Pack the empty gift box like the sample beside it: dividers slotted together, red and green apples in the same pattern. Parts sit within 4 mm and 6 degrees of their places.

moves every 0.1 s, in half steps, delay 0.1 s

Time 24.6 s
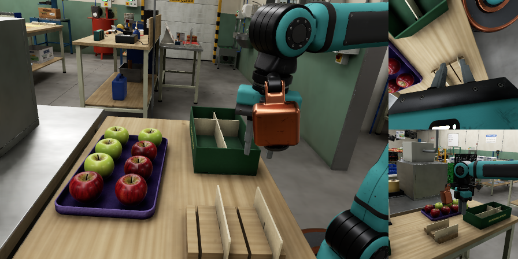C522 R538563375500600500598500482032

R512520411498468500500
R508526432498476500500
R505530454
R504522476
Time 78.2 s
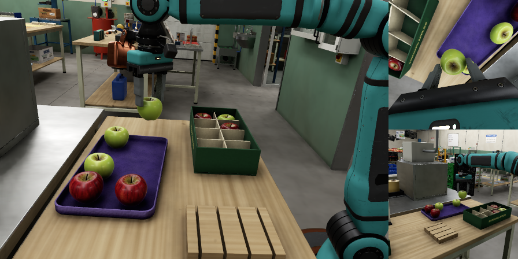C522 R479557429500600500436500423059

R617498580
R615498577500506500500
R606498571
R594500564
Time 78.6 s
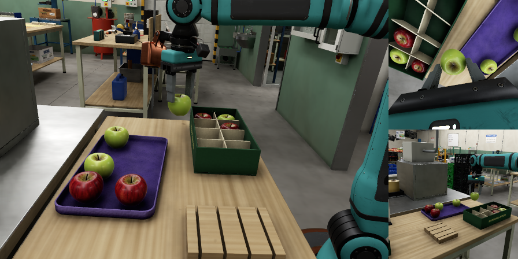C522 R497557442499600499434499425059

R579506553502504498500
R565510544
R550516533
R535520522
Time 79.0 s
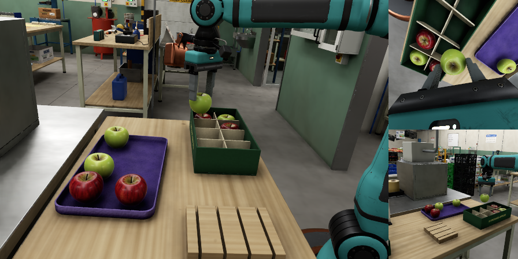C522 R511558451500600500432500426059

R521516513500500500500
hold
hold
hold
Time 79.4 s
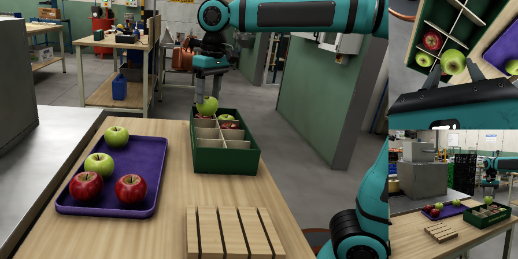C522 R515561454500600500432500427059

R502498498
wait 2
R502514498
R502530498
R502548498
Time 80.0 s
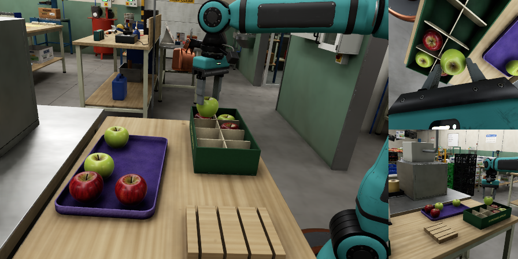C522 R516562454500600500432500427059

R500556498
R502562498
R502560498
R502554498
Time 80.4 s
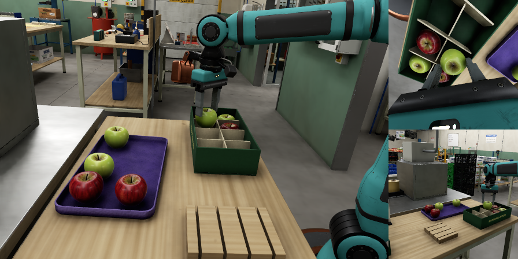C522 R515572454500600500432500427059

R502544500
R502536500
R502530500
hold
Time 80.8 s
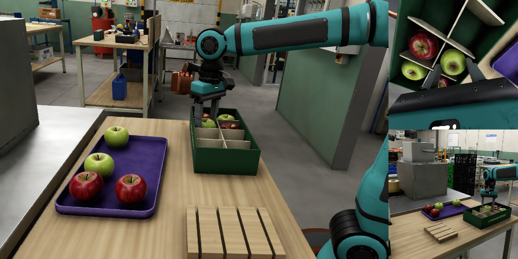C522 R515579454500600500432500427059

hold
hold
R502498498
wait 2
R502498500500500500503
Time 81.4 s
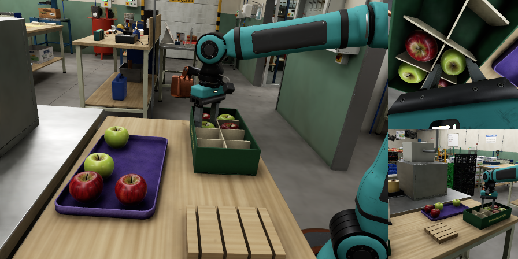C522 R516581454500600500432500427059

hold
R502486500
R502466500
R500434498
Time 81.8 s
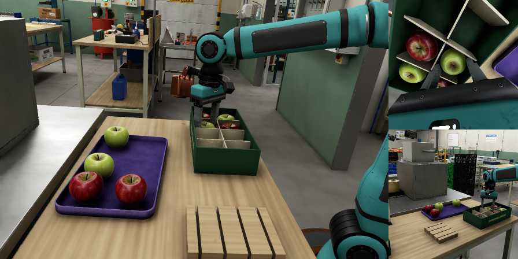C522 R516581454500600500432500427062

R500402498
R485394481
R459408453500502500500
R431438425500502500511
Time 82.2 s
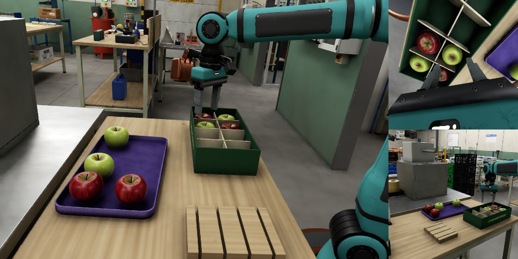C522 R514567453500600500432500427062

R412468408500502500500
R404490400500502500500
R402500396
R401504393500504500500
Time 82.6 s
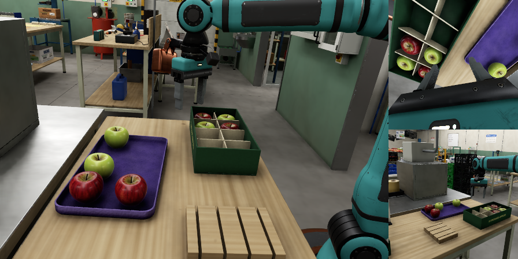C522 R500561439500600501431500427073

R401506393
R401506393
R401506393498502502500
R401506393498504502500
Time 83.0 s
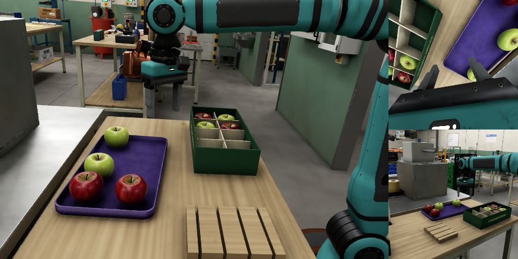C522 R484562422500600501430501428073

R400506395
R402506398
R408508402
R417512411498502500500
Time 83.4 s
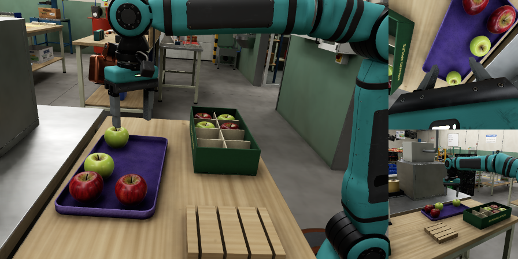C522 R467563405500600501429500430073

R429516423
R444522440
R460528459
R477524477
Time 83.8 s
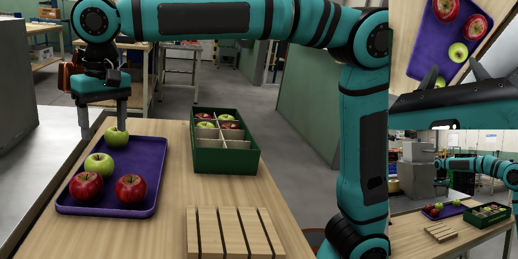C522 R456566393500600500428500430073

R491516489
hold
hold
hold
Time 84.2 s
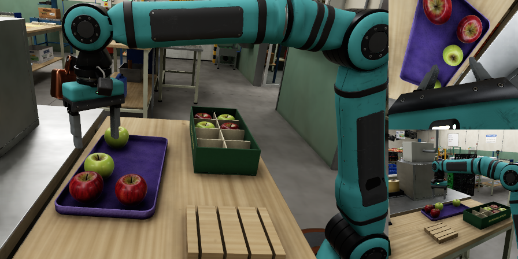C522 R454569391500600500428500430073

hold
R502514500
R502530500
R504546500
R502554500
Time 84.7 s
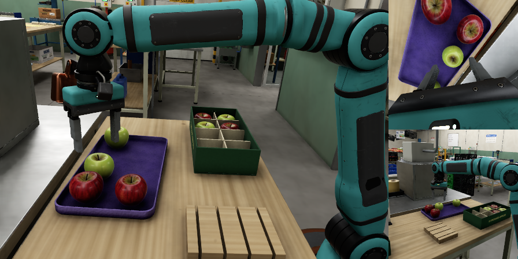C522 R454572391500600500428500430073

R504550500
R502540502
R502524502
hold
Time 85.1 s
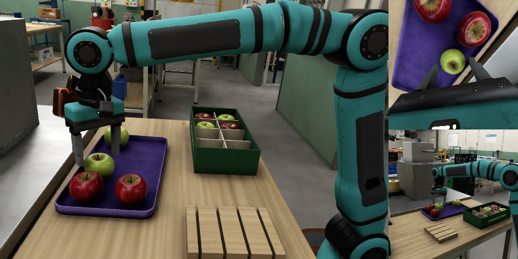C522 R454580391500600500428500430073

hold
R502498500500500502497
hold
R502496500500500500497
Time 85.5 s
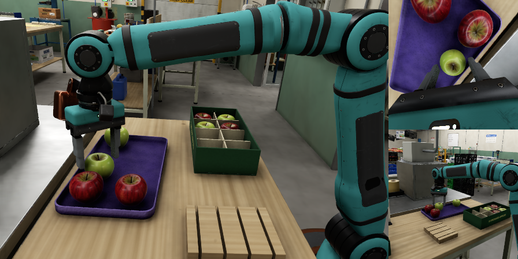C522 R454581391500600500428500430070

hold
R502498500500500500497
hold
R502498500500500500497
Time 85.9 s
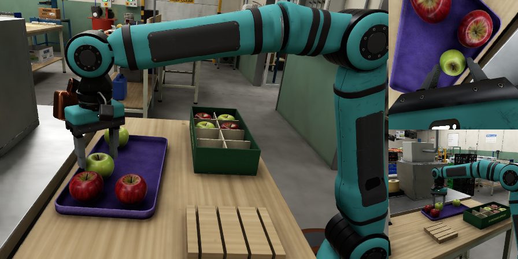C522 R454581391500600500428500430064

hold
R502498502500500500497
hold
R502498502500500500497
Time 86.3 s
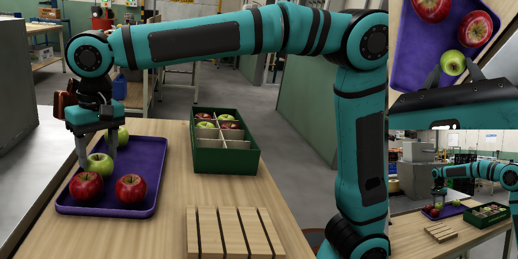C522 R454581391500600500428500430059

hold
R502494500
R502476500
R502450500
R504418502
R508398504
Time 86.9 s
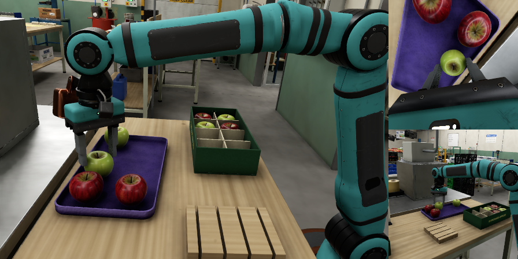C522 R454579391500600500428500430059

R523392513
R543400525
R574422541500498500500
R599446554
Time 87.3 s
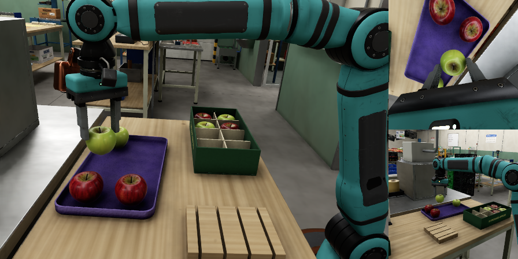C522 R456563393500600500428500430059

R618472566
R628486570500498500500
R630494570
R632496572
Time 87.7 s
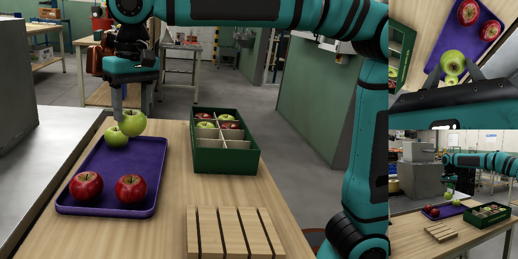C522 R473557402500600500429500430059

R632498572500498500500
R632498572
R632496570502496500500
R632496570
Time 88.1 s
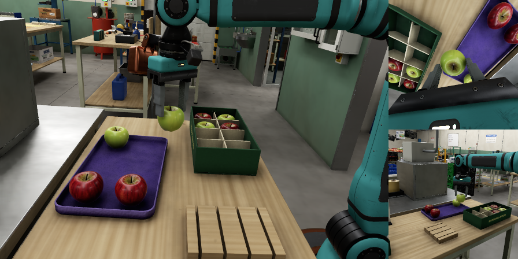C522 R494557413500600499430499429059

R632496570
R630498570500498500500
R620500566
R608500559
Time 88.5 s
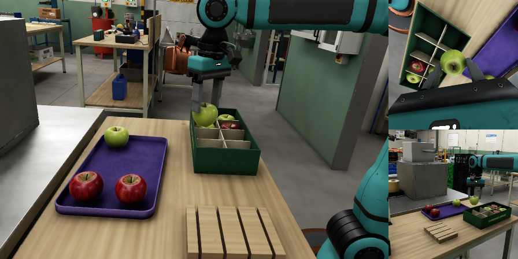C522 R515557424499600500431499428059

R591504550
R576508541
R556518530502498498500
R539522520
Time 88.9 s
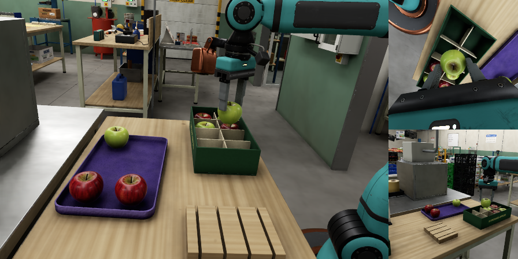C522 R531558433499600499431499428059

R523518511
R512508505500500500500
hold
hold
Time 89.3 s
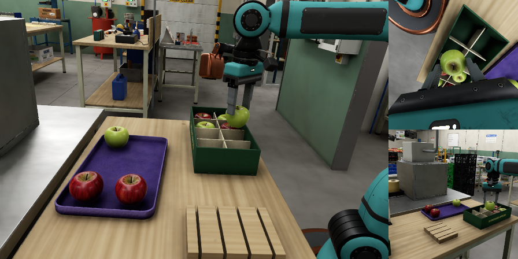C522 R536561436500600500432500427059

R502498500
hold
R502506500
R502522500
R504538502500498500500
R504552502
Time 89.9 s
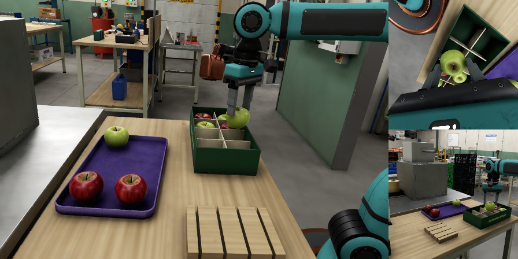C522 R536562436500600500432500427059

R502560500
R502562500
R502558500
R502550500
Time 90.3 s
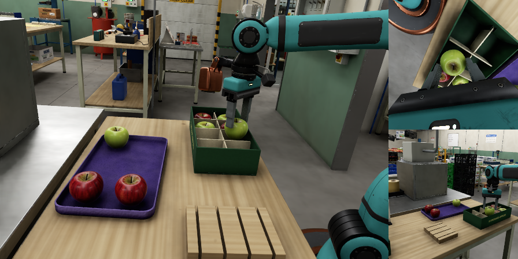C522 R536572436500600500432500427059

R502540500
R502534500
R502524500
hold
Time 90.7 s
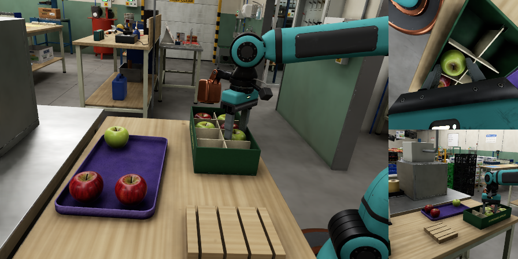C522 R536579436500600500432500427059

R502504498
hold
hold
R502498500
